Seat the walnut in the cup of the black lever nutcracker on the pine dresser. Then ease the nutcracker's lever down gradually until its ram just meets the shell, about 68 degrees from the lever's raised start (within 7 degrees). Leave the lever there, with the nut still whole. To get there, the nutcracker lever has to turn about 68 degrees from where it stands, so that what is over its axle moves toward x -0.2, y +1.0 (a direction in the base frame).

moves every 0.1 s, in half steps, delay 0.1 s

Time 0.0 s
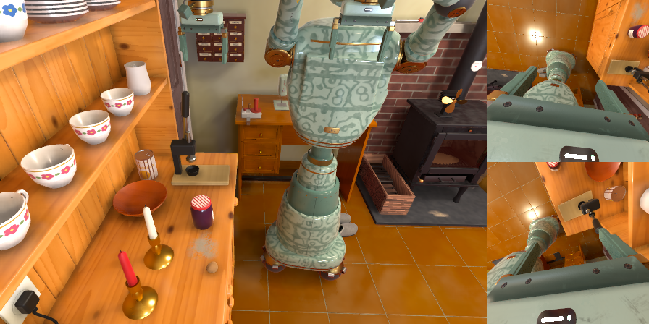C535 R472560466500600500401500516110e539503493 L572551437500600500401500516110e638517460

hold
R500504500e506518482 L500504500
R499518502e515552451 L500516500e500512500
R500534500e518580433 L500534497e502524501
R501546498503500500500e513594432 L501546496e504534495
R500550500e507596438 L501552498e506540492
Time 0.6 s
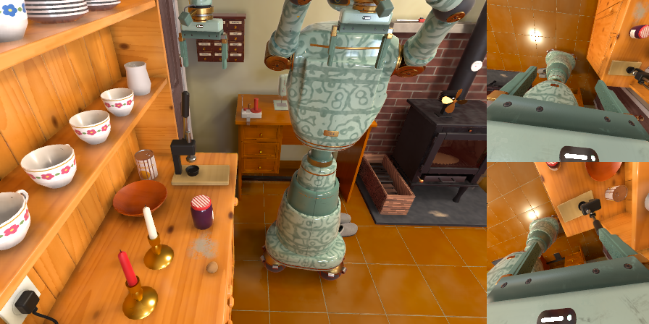C535 R472567465500600501401500516110e542518480 L572559436500600501401500516110e638522459

R499548502e503586450 L500548503e504540491
R500544503e500576460 L500542503e503540492
R500540503e498572466 L500540503e503538492
R500540503e495572466 L502542501e503538492
R500540503e494572468 L500540500e503538492
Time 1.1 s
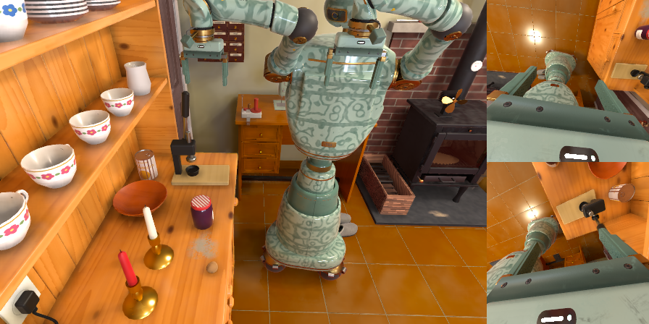C535 R472580465500600501401500516110e542540469 L572571436500600500401500516110e640533457

R500536503500502500500e493568470 L500534503e502536494
R502524504e491560476 L501522506e500530497
R501508506e490538483 L501508506e499514502
Re492516491
hold
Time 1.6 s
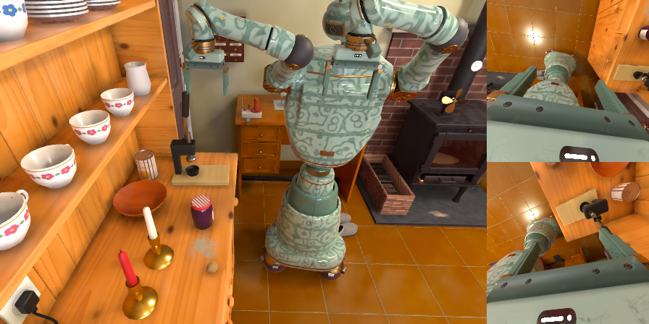C535 R472585466500600501401499516110e540553463 L572576436500600500401500516110e640539456

hold
hold
R508510476490504503493
R515520454481510508484
R520528440476514512500
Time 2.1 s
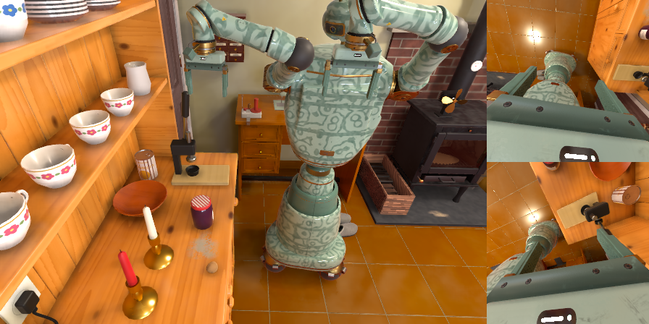C535 R474587461497600494402498520094e543557461 L572576437500600500401500516110e640539456

R523530432473516512491e529578469
R523530430470516513500e516612462 Le500500500
R520530430470516513490e507630465
R519530429470514513500e502630477
R519530429470514513491e503622490
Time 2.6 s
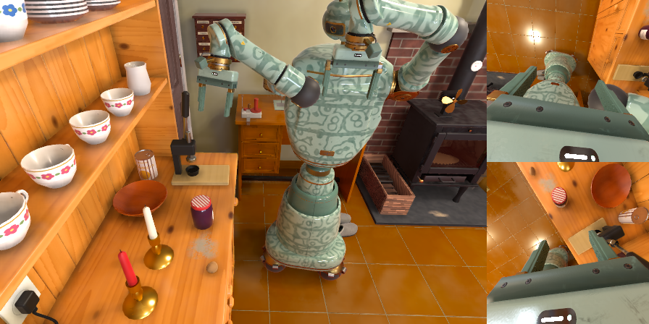C535 R480596441483594469406494535075e547586453 L572576436500600500401500516110e640539456

R519528429469516514500e504618501
R519526432470516513494e501614508
R517522440474514511500e492602514
R512518454480510507500e485582516
R507510475488504503500e489548512
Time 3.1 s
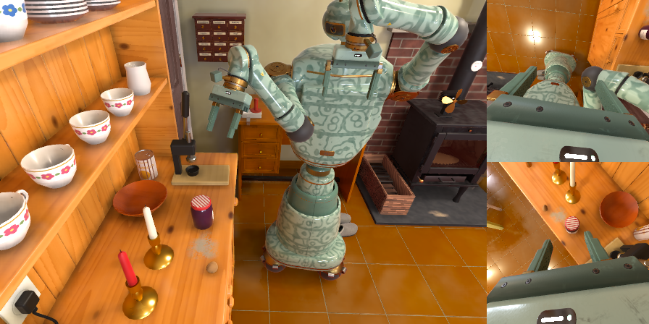C535 R486603424469581451412495548060e547615455 L572576436500600500401500516110e640539456

R502502494494502501500e495516504
hold
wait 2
R499500502
R499500502502500501500
R496498502504498505500
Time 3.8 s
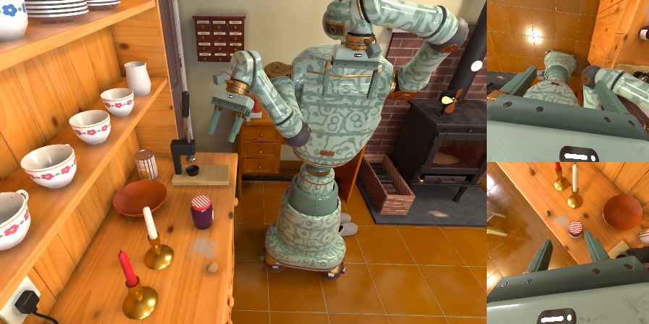C535 R486604423468580450413496549060e546617456 L572576436500600500401500516110e640539456

R490496507508496509500
R483494512515494516500
R477490518522494524500
R469486524528492529500
R463482529536490535500e472508501
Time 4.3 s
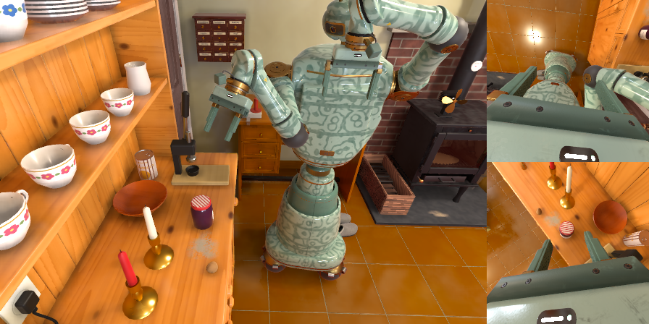C535 R481602426458581459413476542060e543617456 L572577436500600500401500516110e640539456

R459474534545488539500e464512501
R457466540555486544500e462512501
R456454545565488547500e460512503
R458442549574490548500e455514506
R463430552585492550500e450516507
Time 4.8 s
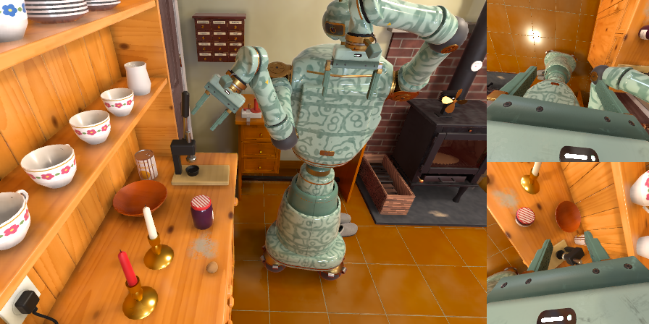C535 R469593436429570492429429507060e532620456 L572576436500600500401500516110e640539456

R472418554597498548500e447516510
R484402551608504546500e443516512
R503390542616514542500e440516517
R525384529625528540500e434516521
R552382511629542538500e433516525
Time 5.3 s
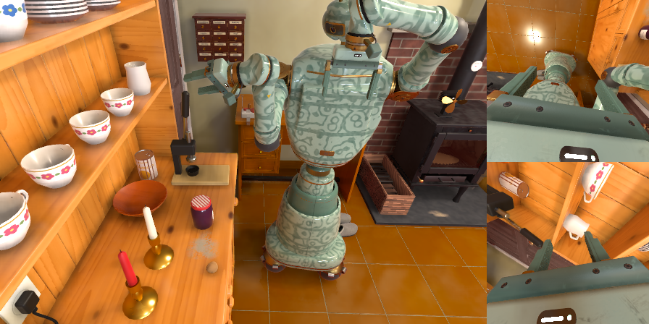C535 R465568449410515540460437433060e517624460 L572576436500600500401500516110e640539456

R578388486632560535500e430516530
R604406456632580535500e428514536
R626434420629602538500e424514540
R646476380623622546500e422512546
R651528343613634560500e424510550
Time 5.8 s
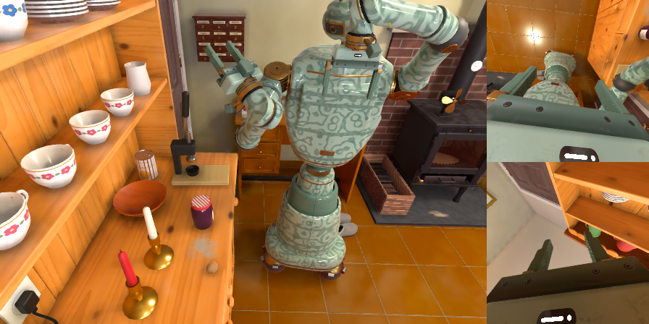C535 R492544437461423551415509448060e498627469 L572577436500600500401500516110e640539456

R631570331593618570500e435504549
R601588340577586568500
R573584360568554556500
R554572375564528541500e481498516
R542558389565510527500e492500507
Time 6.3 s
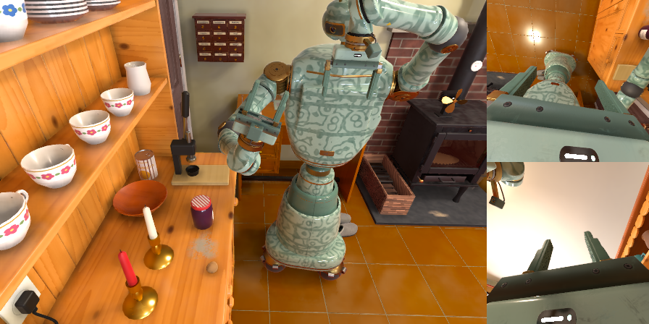C535 R521562397535408481410462520060e488628477 L572577436500600500401500516110e640539456

R533548400566500512500e499500502
R526546409567496501500e501498498
R520546417568496493500e504498498
R516550426568498489500e505500496
R509556434568500483500e506500495
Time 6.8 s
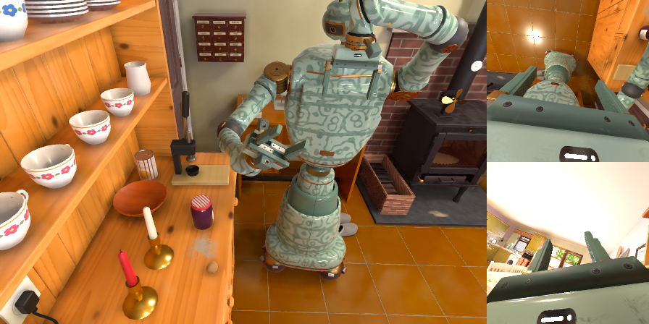C535 R528577371541438434413451492060e489627476 L572576436500600500401500516110e640539456

R503564442567504481500e506500495
R498566453563508480500e505498494
R493566462561512479500e506498492
R488568473560516477500e508498493
R485570484556518479500e506498495
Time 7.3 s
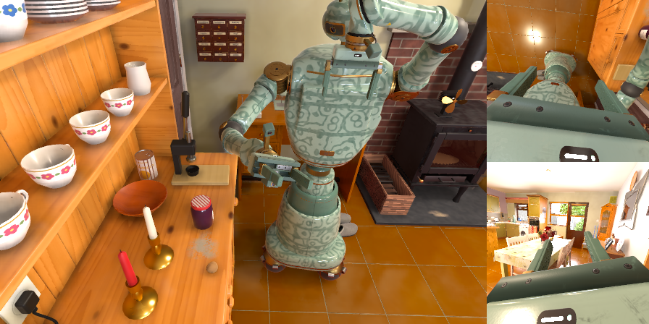C535 R528594358530476408406474476060e490627475 L572577436500600500401500516110e640539456

R479568494551522479500e506496495
R476566502547526481500e505496494
R474562511545528484500e505498494
R471556518541528486500e508498493
R470548523537530488500e508496493
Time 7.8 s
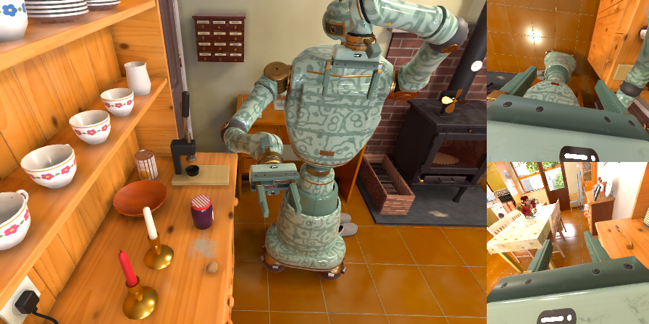C535 R522614357507522403400503493060e492627473 L572577436500600500401500516110e640539456

R469544527534532488500e508496493
R467538530530532490500e506498492
R467530533525532494500e505498494
R468524536522530497500e506498495
R469516537520528497500e506496495
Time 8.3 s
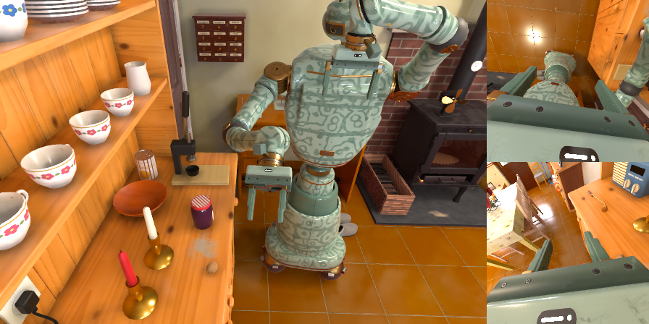C535 R513625364484549414403510524060e493626472 L572577436500600501401500516110e640539456

R472512534516528499500e506496495
R473508532514526501500e505498494
R477506530512524501500e505498494
R478502529509522502500e505498496
R479498527508520503500e505498496
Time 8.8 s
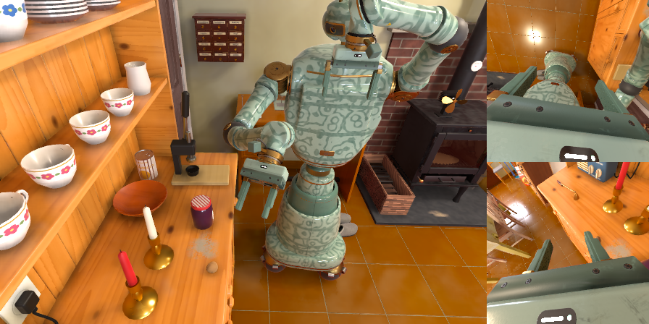C535 R507628372466559427411506545060e494626471 L572577436500600501401500516110e640539456

R482498524505516504500e504500498
R486498519505514504500e502500497
R489498514503512502500e502498497
R492496511503508502500
R496496509502506501500
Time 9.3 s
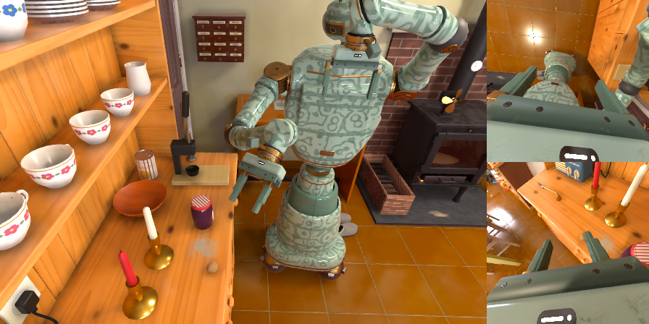C535 R502628378454561436419501559060e495626470 L572577436500600500401500516110e640539456

R498498506
hold
hold
hold
R491520496
R482544491500500500497
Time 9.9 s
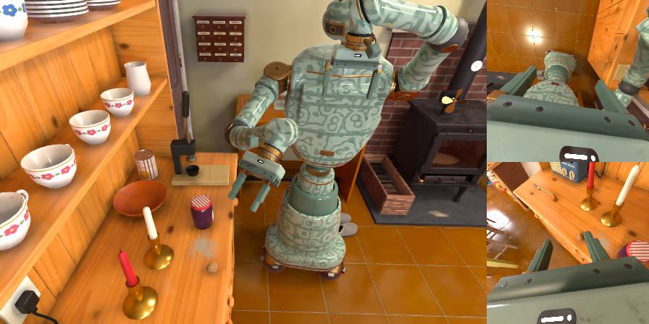C535 R501627379452562437420500561060e495626470 L572577436500600500401500516110e640539456

R472564487
R468576483
R466582482e487510518
R466582482e490508513
R466582482e496510509
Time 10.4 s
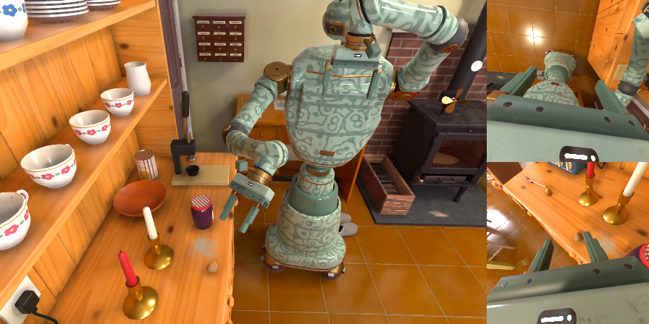C535 R493647374452562437421500561057e492630475 L572576436500600500401500516110e640539456

R467582480500500500496
R467578480
R472574481500498500495
R476560482
R482544484
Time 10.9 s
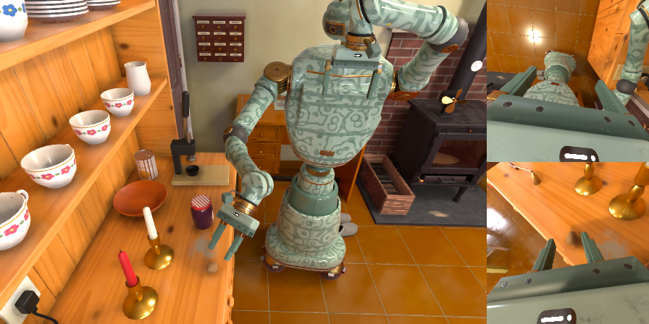C535 R484669369452562438421500561049e495632474 L572577436500600500401500516110e640539456

R493522490
hold
hold
hold
hold
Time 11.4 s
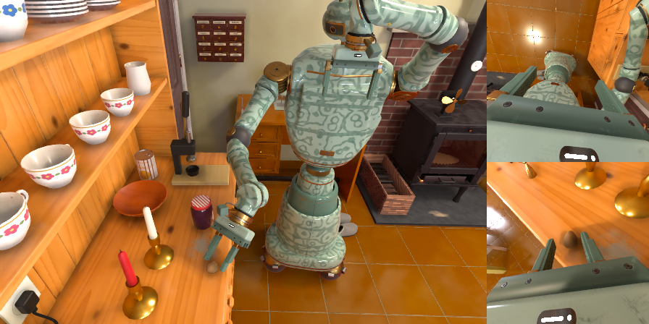C535 R482673367452562437420500560049e496632473 L572577436500600500401500516110e640539456

hold
R495504496500500500497
R489510494500500500496
R491506496
R497502498500500500497
hold
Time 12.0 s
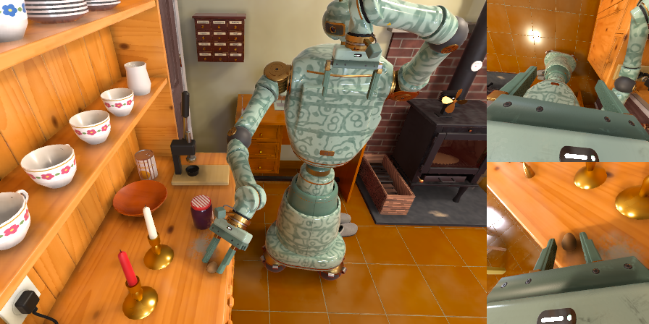C535 R481675366452562437420500561042e497631472 L572577436500600500401500516110e640539456

R502498501500500500497
hold
R500498503500500500497
hold
R500500500500500500497
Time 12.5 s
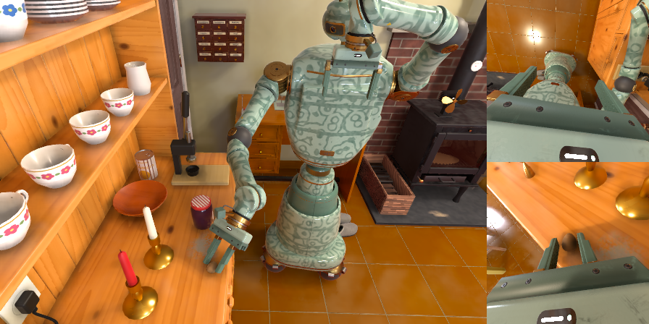C535 R481675366452562437420500560036e497631472 L572577436500600500401500516110e640539456

R500500500
R502498501500500500497
hold
R499498502500500500497
hold
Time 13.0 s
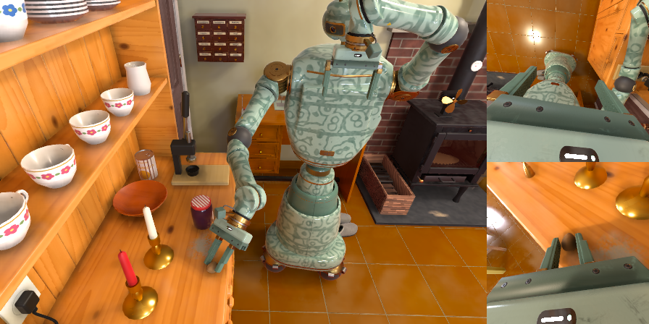C535 R481675366452562437420500561028e497631472 L572577436500600500401500516110e640539456

R500494500
R504474501
R509450504
R515432514500504500500e481488506
R517424528500508500500e478490509
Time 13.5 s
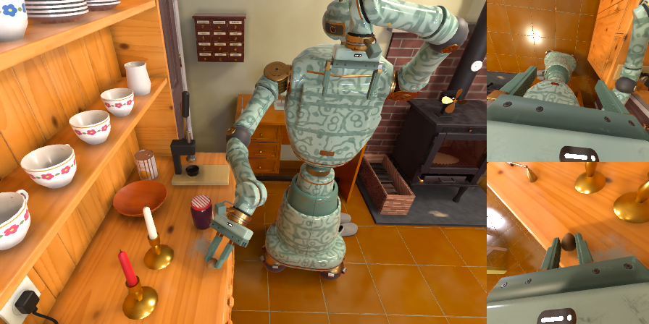C535 R482667367452562438421500561028e495630473 L572577436500600500401500516110e640539456

R522432554500516500500e481506518
R525444579499524502500e488524526
R527460593499528502500e498538529
R526470602500530500500e511546528
R524476608500532500500e523554530
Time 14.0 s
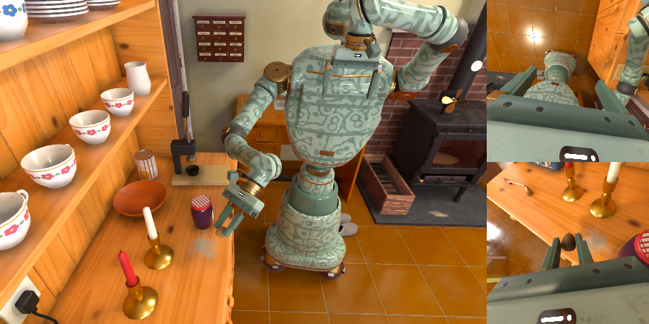C535 R489652385442562447433500574028e492637480 L572577436500600501401500516110e640539456

R517480610500534500500e537562531
R504488614500534500500e549570535
R492494614500536503500
R477500613500536503500e571572546
R466506612502534501500e571564552
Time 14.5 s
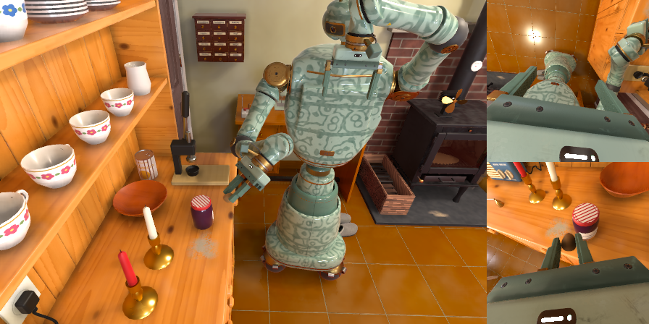C535 R490648415429561466458501591028e505655491 L572577436500600501401500516110e640539456

R454514608503532500500e559552555
R446520605502532501500e545542554
R446522602502532501500e535534554
R447520600502530501500e531528551
R451518598500526500500e529524555
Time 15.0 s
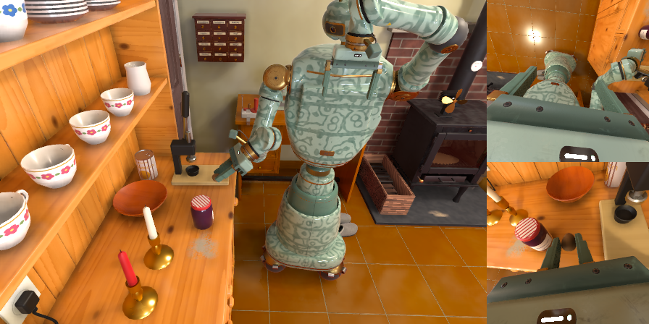C535 R476652443422562488484500599028e516666506 L572577436500600501401500516110e640539456

R456518597500520500500e527522558
R465516596502514501500
R472516589502508501500
R480512573
R488508556
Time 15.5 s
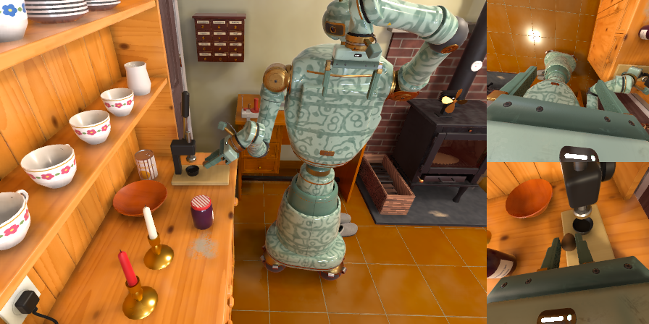C535 R466657468421561498498500600028e519670524 L572577436500600501401500516110e640539456

R494502531
hold
hold
R500500500500502500500
R497502500
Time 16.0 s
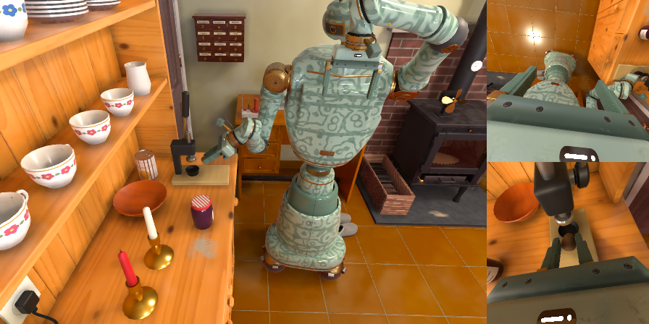C535 R464657473421561498498500600028e519671527 L572577436500600500401500516110e640539456

R483510500
R468520499e466492522
R460522500500498500500
R458518499
R464512498
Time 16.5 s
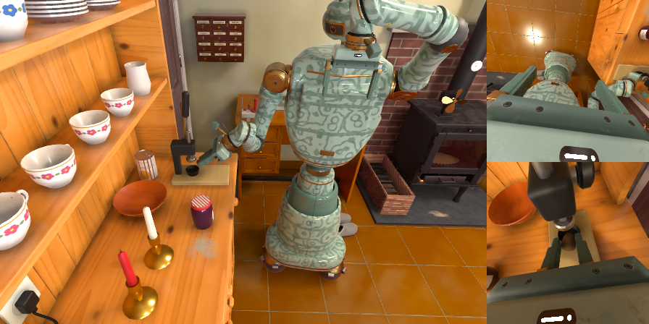C535 R457662473421561499498500600028e512669532 L572577437500600500401500516110e640539456

R468508499
R476510499
R479512502
R483514500
R488514499
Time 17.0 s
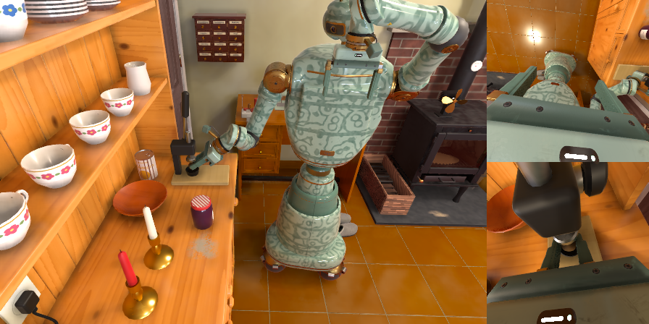C535 R451665473421561498498500600028e508667534 L573576437500600500401500516110e640539456

R497508500
hold
hold
hold
R500500500500500500510
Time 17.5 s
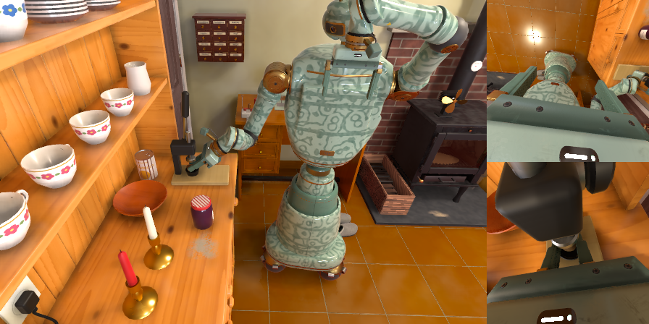C535 R449667473421562498498500600028e507667535 L572577436500600500401500516110e640539456

hold
hold
hold
R503498500
R519490502
